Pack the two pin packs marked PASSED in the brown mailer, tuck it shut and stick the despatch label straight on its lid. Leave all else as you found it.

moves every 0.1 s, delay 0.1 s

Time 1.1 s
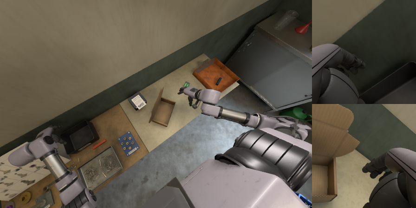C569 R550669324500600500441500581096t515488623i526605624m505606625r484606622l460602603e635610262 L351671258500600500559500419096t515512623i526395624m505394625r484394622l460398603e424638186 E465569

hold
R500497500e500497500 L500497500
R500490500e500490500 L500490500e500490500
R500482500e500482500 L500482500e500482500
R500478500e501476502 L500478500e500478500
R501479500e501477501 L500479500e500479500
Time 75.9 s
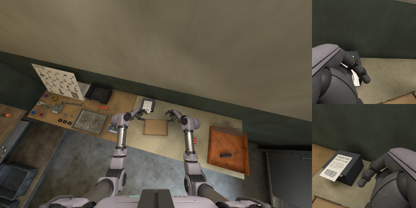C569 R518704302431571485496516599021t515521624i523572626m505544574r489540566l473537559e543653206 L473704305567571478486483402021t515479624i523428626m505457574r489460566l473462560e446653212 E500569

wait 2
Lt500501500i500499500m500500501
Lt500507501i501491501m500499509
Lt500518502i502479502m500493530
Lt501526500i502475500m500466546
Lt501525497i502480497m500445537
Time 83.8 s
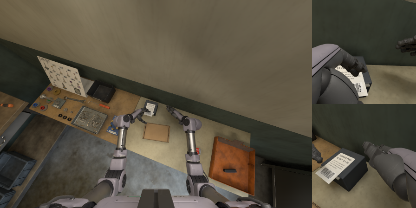C568 R526703304434573483487511599029t555604574i530643597m505654602r480645597l456622586e551651209 L483703307569570481477497403081t516499625i525405627m505402625r489460566l473462560e451651215 E500569

R508505489507489497500 L516502493515508494500t499491500i500503498m500510500
R508505489507489497500 L515502493515506494500t499490500i500504499m500511500
R508505489507488497500 L514501494515504495500t500489500i499507500m500511500
R507505489507488498500 L513500495516503495500t500491500i499509500m500511500
R507505489507489498500 L512500495515502496500t500498500i499510500m500511500
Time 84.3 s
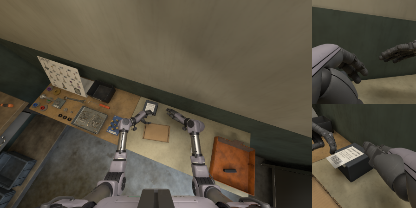C568 R530706298443580480466499594029t555604574i530643597m505654602r480645597l456622586e558651207 L492704304574567492466526410052t515483625i524413626m505419625r489460566l473462560e450651212 E500569

R507505489507489497500 L510500496515500496500t500498500i499510500m500505500
R507506489507489497500 L509500497515499496500t500501500i500502500m500501500
R508505490507489497500 L507500498514498497500t501491498i500502499m500504499r500500499l500500499
R508505489507489497500 L506500499514497498500t500499500i500503500m500502500r500501500l500501500
R508505489507489497500 L505501499515495499500t500498500i500503500m500502500l500501500
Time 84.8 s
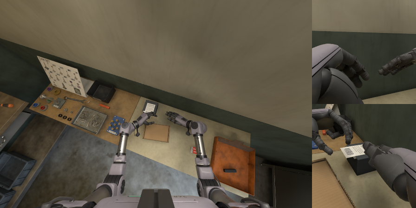C568 R534709292451585480447489584029t555604574i530643597m505654602r480645597l456622586e564650205 L497704303578562510469552420037t515477624i523423625m505428625r489460565l473462559e450651209 E500569

R507505489507489497500 L503500499516493500500t500491498i499507499m500505498r500500498l500500499
R507505489507489497500 L501501500516491501500t500501500i500502500m500499500r500499500l500499500
R507505488507488497500 L499502501515490502500i500501500r500500501
R507505488507488498500 L497503501512490503500m500497501l500500501
R508505489507489498500 L495503502510490503500
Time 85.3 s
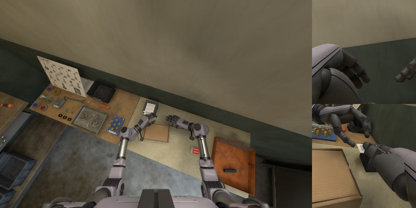C568 R538712286460590483429482569029t555604574i530643597m505654602r480645597l456622586e568650204 L498704304573557539479572434035t515478624i523428625m505428625r489460566l473462559e449650205 E500569

R508506489506489497500 L494504501508489504500
R507506489506489497500 L493504501507489505500
R507505489507489497500 L492506501507489506500
R508505488507489497500 L490507501506489506500
R507505488507489497500 L489507500504489507500
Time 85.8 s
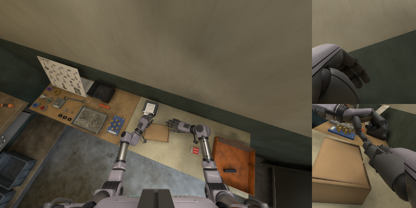C568 R543715280468594488416478550029t555604574i530643597m505654602r480645597l456622586e572649202 L493706306558556560485579441036t515479624i523428625m505428625r489460566l473462560e449650202 E500569

R507506488507489497500 L488509499503488508500
R507506489507489497500 L488510498502488509500
R508506489507488497500 L486511498501488509500
R508505489507489497500 L484514498500488510500
R507505489506490497500 L484517499499488511500
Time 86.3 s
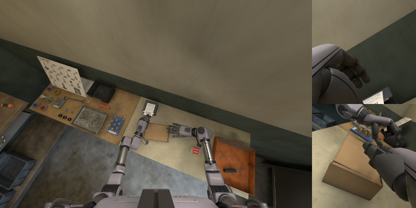C568 R547718274476597495406478528029t555604574i530643597m505654602r480645597l456622586e575648199 L485712305534560572485579441036t515479624i523428625m505428625r489460566l473462560e448650199 E500569

R506504490505491498500 L490517505499492509500
R504503493504493499500 L498514512499496505500
R502501498502497499500 L501508510
R501501499 L501506503t499506501
R500500499500500500500 Lt499508501
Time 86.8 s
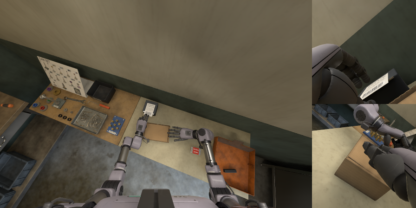C567 R550720271479598499403479515029t555604574i530643597m505654602r480645597l456622586e576647197 L481718309520565574483576437030t516472623i523428625m505428625r489460566l473462560e448650203 E500569

R500500500 Lt499511501
Lt499512501
Lt499504501i500501500m500501500
L502505505t499499501i500505500m500505500
L504505511t499498501i499508500m500508500
L505503517t500500501i500505500m500505500
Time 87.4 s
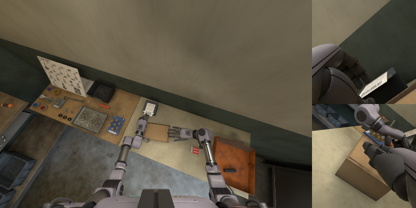C568 R550720271479598499403479515029t555604574i530643597m505654602r480645597l456622586e576647197 L482719310519565573483576437024t515469624i522431625m505431625r489460566l473462560e449650204 E500569

L505500518i500505500m500505500
L504500514t500497499i500502499m500501499
L503500510t501490497i500505498m500504498r500499498l500500498
L501500505t500501500i500500501m500500501r500499500l500500499
Lt500496499i500502500m500503500r500500499
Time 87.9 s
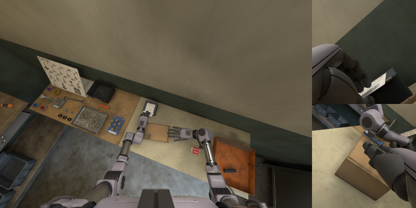C568 R550720271479598499403479515029t555604574i530643597m505654602r480645597l456622586e576647197 L484720317520565574483576438011t515464623i522438624m505438624r489460565l473462559e450651213 E500569

Lt501492498i500505499m500505499r500500497l500500498
Lt500503501i500500501m500500501r500500501l500500501
Lt499506502i500499501m500499501r500500502
Lt499503502i500501501m500502501
Lt500498501i499506500m500505500
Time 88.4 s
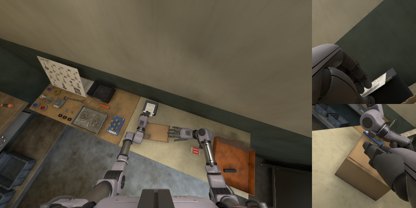C568 R550720271479598499403479515029t555604574i530643597m505654602r480645597l456622586e576647197 L484720317520565574483576438013t515467624i522439626m505439625r489460566l473463559e450651214 E500569

Lt500495500m500505500
Lt500495500i499506500m500505500
Lt500494500i500502500m500501500
Lt500498499i500503499m500502499
Lt501491497i499506497m500505497r500500499l500500499
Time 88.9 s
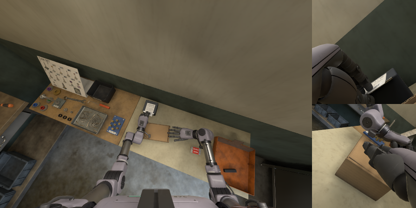C568 R550720271479598499403479515029t555604574i530643597m505654602r480645597l456622586e576647197 L484719317520564574483576438006t515464625i521443627m505442626r489460566l473462559e450651213 E500569

L501499501t501492497i499507497m500506497r500500498
L500492499t501491498i499508498m500507498l500500498
L499484496r500500498
L499475493500501500500t501493498i499507498r500500498
L499469490500503500500t501491497i499507498m500504498l500499499
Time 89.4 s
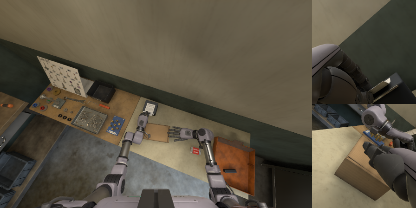C567 R550720271479598499403479515029t555604574i530643597m505654602r480645597l456622586e576647197 L483715317520565574483576438000t515459624i521448625m505447625r489460564l473462557e450651209 E500569

L500466492500508499500t501490497m500504498r500500499
L499467494500512499500t501489496i499507497m500505498r500499499l500499498
L499465494501515500500t501488496i499508497r500499499
L500463492500517500500t501486495i499509497m500506497r500500499
L504460491500519500500
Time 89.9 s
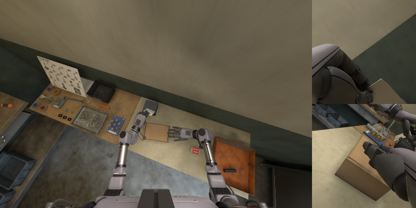C568 R550720271479598499403479515029t555604574i530643597m505654602r480645597l456622586e576647197 L484696312535564569471577443000t515459624i521448626m505448625r489459562l473461555e452649195 E500569

L509455491500519500500t502484494i499510496m500507497r500500499
L513451491500519500500t502483493l500500499
L515452492500518499500t502482492i499511495m500508496r500499499
L514455491500518498500t503481492r500500499
L513463490500519498500t503480491i499512495m500509495r500500499l500500499
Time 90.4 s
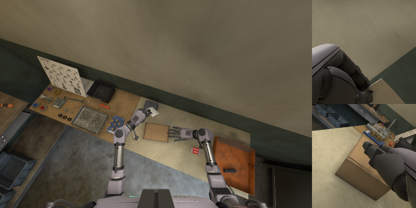C568 R550720271479598499403479515029t555604574i530643597m505654602r480645597l456622586e576647197 L491671307556563553454577456000t515459624i521449626m505448625r488458560l473461554e454648193 E500569

L511474488500520498500
L509483487501520498500t503478490i499513494r500500499
L506492485501521498500
L504501485501521498500t503476489i499514493m500510494r500499499l500499499
L502510485500520498500
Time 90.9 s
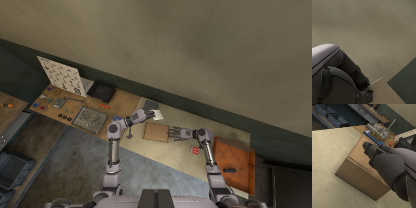C568 R550720271479598499403479515029t555604574i530643597m505654602r480645597l456622586e576647197 L496661298573562530443579476000t515458624i521449625m505448625r488459559l473461553e448650200 E500569

L501518484500520498500t504474488i499515493m500511494r500499499
L498527484500520498500
L494537484501520499500t504472487i499516493m500512494r500500499
L492545484501519499500t504472486i499517492m500513493l500500499
L491550485500518499500t505471485i499518492r500500499
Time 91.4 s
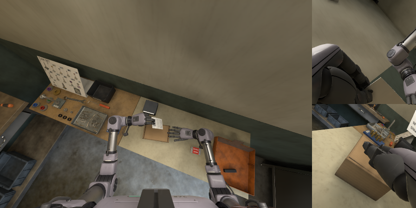C568 R550720271479598499403479515029t555604574i530643597m505654602r480645597l456622586e576647197 L495675289580560503440580498000t515458624i521448625m505448625r488458558l472460553e440651210 E500569

L496550486500515499500t505470484i498519491m500514491
L503547488500513499500
L510537490500509500500t505469483m500515491r500500499
L514525494
L512513497500501501500
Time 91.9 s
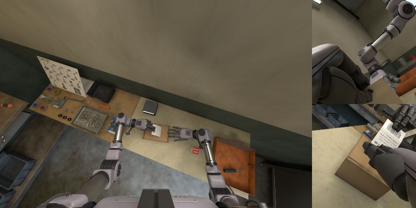C568 R550720271479598499403479515029t555604574i530643597m505654602r480645597l456622586e576647197 L496698282580558485443581511000t515458624i521448626m505449625r488458556l472460552e443650226 E500569

L506505499
hold
hold
L500501499
L500505500t504474487i499517492m500511493r500499500l500499499
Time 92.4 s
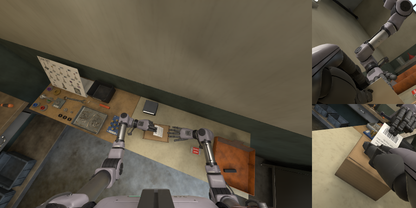C568 R550720271479598499403479515029t555604574i530643597m505654602r480645597l456622586e576647197 L498700281580559484443581511000t515457624i521448626m505449625r488458556l472460552e446649228 E500569

L499510500500499500500t504478490i499514494m500510495
L497514501t503481492i499513495m500508496
R499500500 L495518500t503483493i499512495
R491503501 L492519501t502484494m500507497
R483506503 L491518502t502485494i499511495
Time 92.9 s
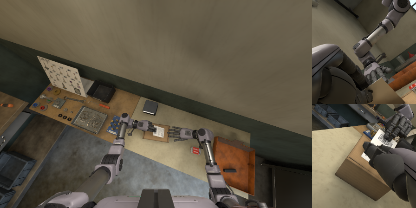C568 R549720271479598499403479515029t555604574i530643597m505654602r480645597l456622586e576647197 L497707281580558485443581511000t515458624i521448626m505448625r488457556l472459551e445648232 E500569

R474509504 L490517502t502485494i499510496m500506497
R472511505 L492515502t502485494
R474514504 L494513501t502486495
R479516503 L495510500m500505497
R489516502 Lt502487495
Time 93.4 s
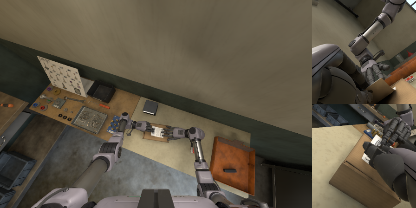C568 R536726273479598499403479515029t555604574i530643597m505654602r480645597l456622586e563650201 L493715282580558485443581511000t515459624i521448626m505448625r488457556l472459551e443643247 E500569

R496516500 L499502500
R500514500 L500501500
R500511500
hold
R500504499m500497503
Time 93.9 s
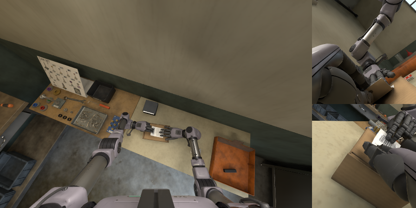C568 R534733273478597500404478515032t555604574i530644595m505656598r480646596l456622586e560650205 L492716282580559485442581511000t515459624i521448626m505448625r488457556l472459551e443641252 E500569

Rm500496504
Rr500498502
Ri500498502r500498503 Lt501490496i499507497m500503498
Ri500498503 Lt500497499i500502499m500501499
Lt500501500i500499500m500499500
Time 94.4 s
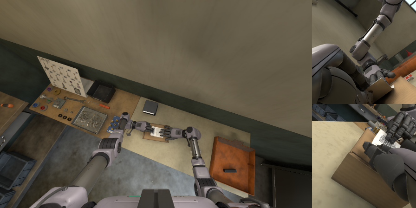C568 R534733273477597500404477515031t555604574i530644596m505656598r480646596l456622586e561650205 L492716282580559485442581511000t515459624i521448626m505448625r488457556l472459551e443641252 E500569

Rr500497503
Rm500496505 Lt500501500i500499500m500499500
Ri500499502 Lt500501500i500499500m500499500
Rm500496505 Lt500503500i500497500m500497500
Rm500495506 Lt500508500i501492500m500493500r500501503l500501502
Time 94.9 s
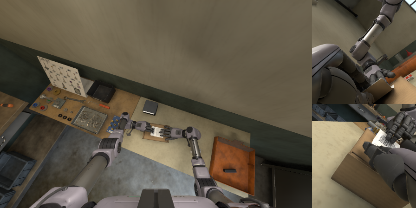C568 R534733273477597500404477515031t555604574i530644596m505656599r480645597l456622586e561650205 L492716282580559485442581511000t515461624i521446626m505446625r488457556l472459551e443641252 E500569

Ri500497503m500494507 Lt500511500i501491500m500492500r500502506l501502505
Ri500498502m500494507r500497503 Lt500510500i501494500r500503507l501503506
Ri500497503m500493508 Lt500507500r500502506l500502505
Ri500498502 Lt500504500l500500504
Ri500499500r500498503 Lr500500502l500500502
